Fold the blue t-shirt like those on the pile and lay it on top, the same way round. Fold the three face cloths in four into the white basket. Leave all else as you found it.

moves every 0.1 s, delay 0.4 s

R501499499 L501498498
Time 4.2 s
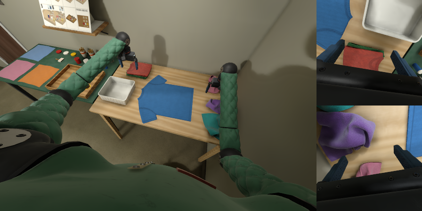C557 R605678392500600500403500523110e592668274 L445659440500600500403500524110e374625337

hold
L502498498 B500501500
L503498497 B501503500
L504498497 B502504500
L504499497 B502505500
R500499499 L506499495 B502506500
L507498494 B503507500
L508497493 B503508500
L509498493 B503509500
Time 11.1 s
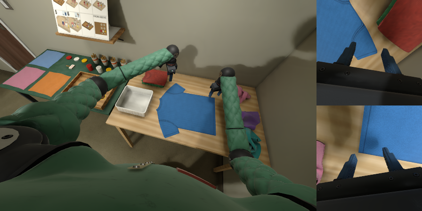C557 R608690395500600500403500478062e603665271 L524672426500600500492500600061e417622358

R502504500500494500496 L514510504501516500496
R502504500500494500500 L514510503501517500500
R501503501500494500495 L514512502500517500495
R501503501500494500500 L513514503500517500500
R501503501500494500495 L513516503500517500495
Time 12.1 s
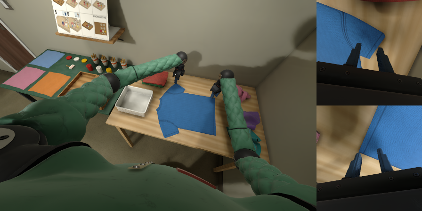C557 R610696396500600500410500456038e608663271 L540688431499600499554501584038e434620362

R500500500 L505508500500507500500
R499499500501499500500 L501505500500504500500
R498499499 L499500499500501499497
L499498499501500499497
L499498499
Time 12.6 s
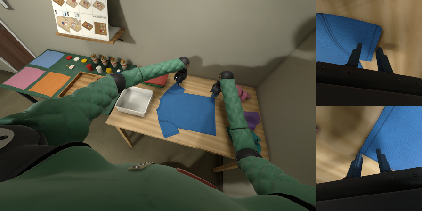C557 R611698397500600500414500448034e610662271 L545697431499600500572501570035e440620362

L499498499500500500500
hold
hold
hold
hold
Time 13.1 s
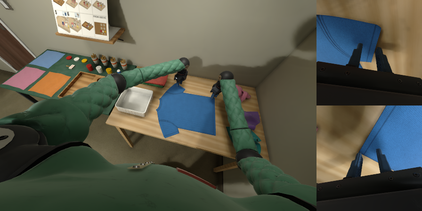C557 R610698397500600500415500448034e610662271 L545698432500600500573500569032e440621362

hold
R498497499 L498497498
R498496499
hold
R499498499
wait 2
R498502499 L498502498
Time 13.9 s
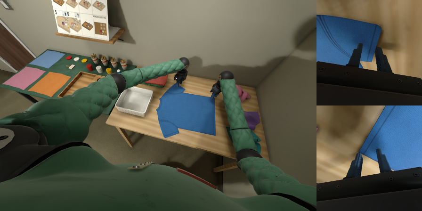C557 R610698397500600500415500448034e610662271 L545698431500600500573500569032e440621362

R497508498 L497508497
R497511498 L497511498
R498510499 L499510499
R499508500 L499508499
R499506499 L499506499
R499504499 L499504499
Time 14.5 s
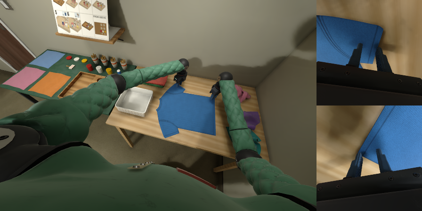C557 R609701396500600500415500448034e609663270 L544701431500600500573500569032e440622361

R499502499500500500497 L500502499
R499501499 L499501499
L499501499
hold
hold
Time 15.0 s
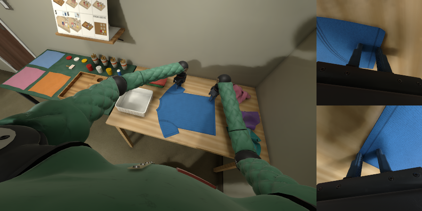C557 R609705396500600500415500448032e609664270 L544705431500600500572500569032e441623360

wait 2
R498501499500500500496 L498501498500500500496
R498501498500500500490 L498501497500500500490
R497501498500500500490 L497501497500500500490
R496501497500500500494 L497501497500500500497
R496501497 L497501497
R497501497500500500496 L496501496499500500493
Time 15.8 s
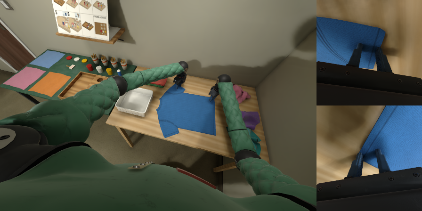C557 R609705397500600500415500448031e609664270 L544705431500600500572500569029e441623360

R496501497
R496501497499500500496 L496501497500500500497
R496501497 L496501497
R497501497500500500497 L496501497500500501497
R497501497 L496501497
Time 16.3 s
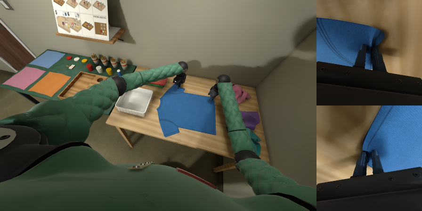C557 R608705396500600501415500448013e608664269 L543705430500600500573500569015e440624360

R497501497 L496501497500500500497
L496501497
L496501497500500500503
hold
hold
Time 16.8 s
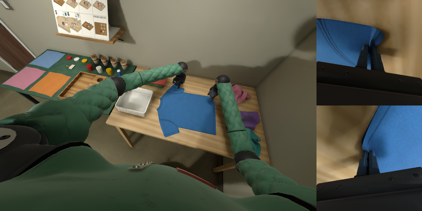C557 R607705395500600500415500448003e608664269 L542705429500600500573500569005e438624360

L498501499499500500495
hold
hold
hold
hold
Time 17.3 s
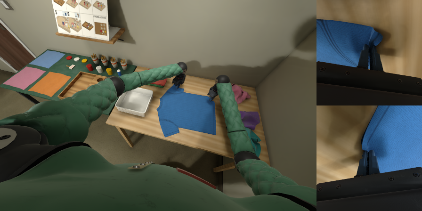C557 R607705395500600500415500448003e608664269 L542705429500600500573500569006e438624360

R498498498
R498495498 L498500499
R499493498 L498496498
R499491497 L498492497
L498488497
L498486496
R499498499 L499491497
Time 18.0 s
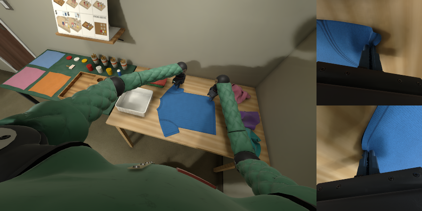C557 R606704395500600500415500448003e608664269 L542705429500600500573500568004e437624360

L499497499
hold
hold
hold
R499496498501497499500 L499494498502498500500
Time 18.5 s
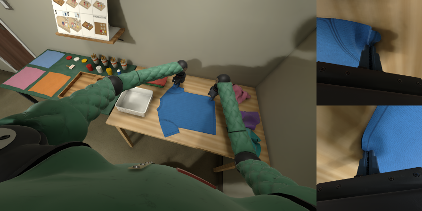C557 R607702394500600500415500448003e608664268 L541700427500600500573500569004e436623360

R498494497503494499500 L498489497503495500500
R498492496504492499500 L497485495504493499500
R498491496505489499500 L497482492505491498500
R498490495506487498500 L497480487505490498500
R498490493506487498500 L496479485506490499500
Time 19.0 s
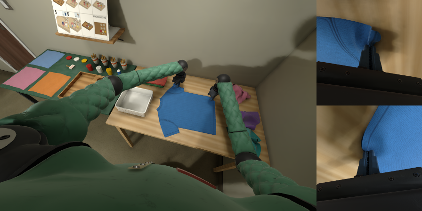C557 R606701394501600502417502444003e609664266 L541698427500600502570499571004e434623360

R497492492506486499500 L495480483506489499500e488500498
R498493492506486499500 L495483481506489498500
R497492491506486498500 L494485478506489498500
R497493490506487498500e509500488 L494487476505490499500
R497495490506487499500e508500487 L493488475505490499500
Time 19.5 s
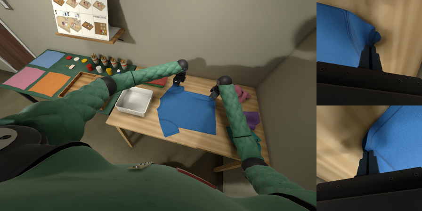C557 R606697391502599513433511427003e616664259 L540689421501599513556489582004e425624359

R497495490507486498500 L493490474506489499500
R497496489507486498500 L493493473506489499500
R497497489506486498500 L493496472506489498500
R497498489506486499500 L493497472506489498500
R497499490506487499500 L493500473506489499500
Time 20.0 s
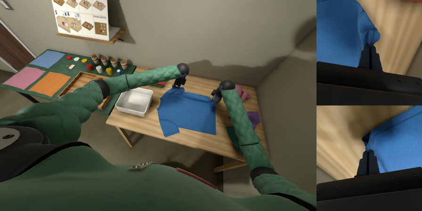C557 R604695386500597525455522414002e623664249 L537682408500597524538477590004e416627355

R497500490506486498500 L492502473506489499500
R497500490506486498500 L492505473506489499500
R497501490507486498500 L493507475506489499500
R497502491506487499500 L494509476506490499500
R497503491506487499500e508496488 L494511477506490498500
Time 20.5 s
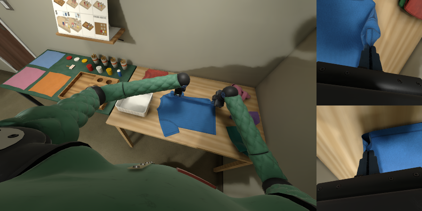C557 R603694381495593535479534408002e631661239 L533682393497594535518466592004e411634349

R497503492507486498500e508496489 L494512479506489498500
R497504493506486498500e509494491 L494514482506489499500
R498504494506486498500 L495515484507489499500
R499499500500500500500 L502493504498503500500
hold
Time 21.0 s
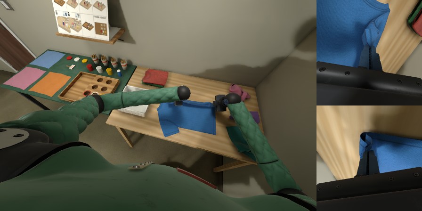C557 R602696377488589544505545411002e638658229 L530687381492589544498455590004e409642341

hold
hold
hold
L499498499
hold
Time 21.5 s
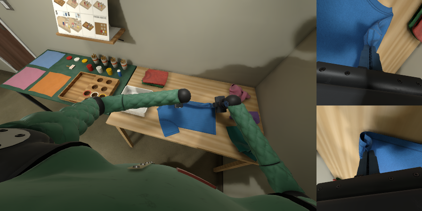C557 R602697376487589545506546411002e638658229 L530688380491589544496455589004e410643341

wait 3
R499498500
Re484511503
Re471520501
Re467522501
Re466520502
Re465519503
Re464518504
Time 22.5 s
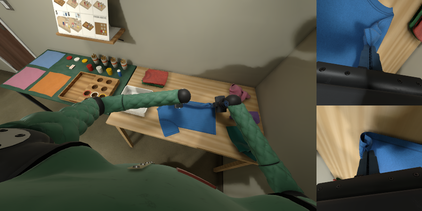C557 R601697377487588545506546411002e632662228 L530688380491589544496455589004e409643341

Re465517506
Re464516507
Re464514508
Re464512508
Re476508508
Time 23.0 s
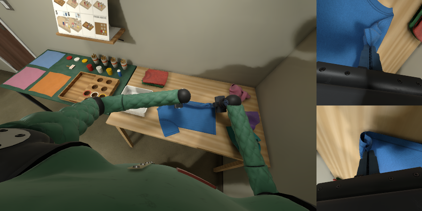C557 R602696377487588545506546411002e613672228 L530688380491589545496455589004e410643341

hold
hold
hold
hold
hold
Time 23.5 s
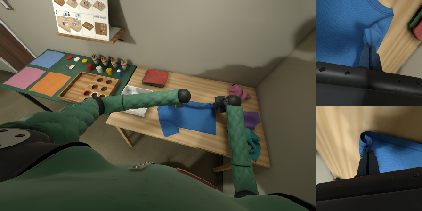C557 R602696377487588545506546411002e600678229 L530688380491589544496455589004e410643341

R499499499501498499500 L498500498501499499500
R499500498502497499500 L498502496502497499500
R499501498502496499500 L497505494503495498500
R499502497503496499500 L497507493504494498500
R500503497503495498500 L497509493505493498500
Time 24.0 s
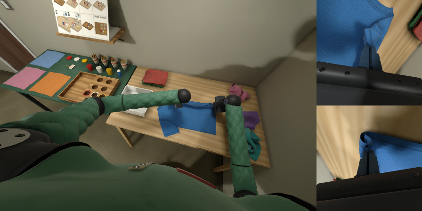C557 R602696377487588545506546411002e600677229 L530688380491589545496455589004e410643341

R499504497503494498500 L498511493505492498500
R499504498504494499500 L498513493505492498500
R499503498504494499500e502499497 L498513493505493499500
R499502498503494498500 L498513494504493500500
R499503497503495498500 L498512495503494501500
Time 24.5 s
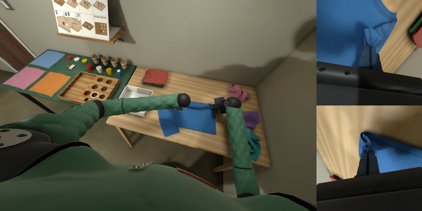C557 R602698376486587548515550415002e603677225 L529692377489586550485449585004e410648336

R499502498502497499500 L498510496502495501500
R499501498501497499500 L499507497502496500500
L499503498
R499499499
hold
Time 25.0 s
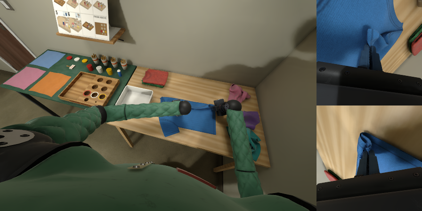C557 R602701375483584552525554420002e605676222 L528700375483582554475443578004e413652331

hold
hold
R498497501500500500512 L498497502500500500511
R498495504500500500524 L497496504500500500523
R497495505 L497495505
R497495504 L498495503
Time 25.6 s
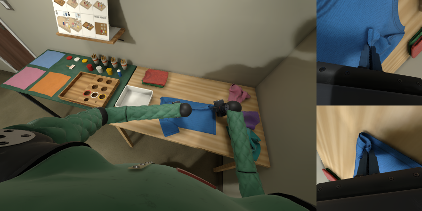C557 R602701375483584552527554421002e606676222 L528701374481582554473443577003e413653331

R499496499 L500496498
R501497493 L501498493
R503497489 L503498488
R504496487 L504497485e506501500
R504496485e500500490 L505496483
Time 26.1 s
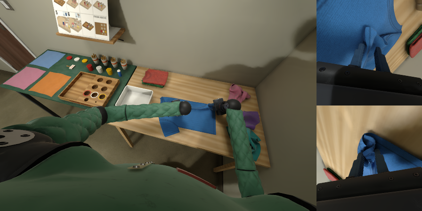C557 R601700376482584551527554420026e606676223 L528700376481582554473443577027e413652331

R503493482500500500503 L505493480499500500503
R499485475495499498500 L500485475494500498500
R497477467489497496505e517493496 L495476470488500496505
R495477464487496495500e518492499 L492477468486500495500
R493483464487496495500e517492499 L492484468486500495500
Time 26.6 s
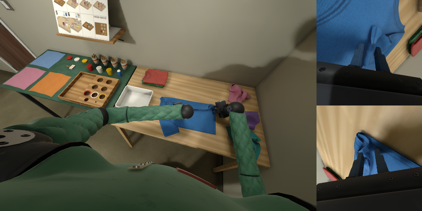C557 R603698369482584552527554421026e607675217 L530698367481582554473443578028e415654330

R492490464487496494500e515493499 L492492468486500495500
R491496464486496494500e513494499 L491498467485500495500
R491501464486497494500e512495499 L490502466485500495500
R491505466486497494500e509496499 L490504466486500495500
R492508468487497494500e507496500 L490508468487500495500
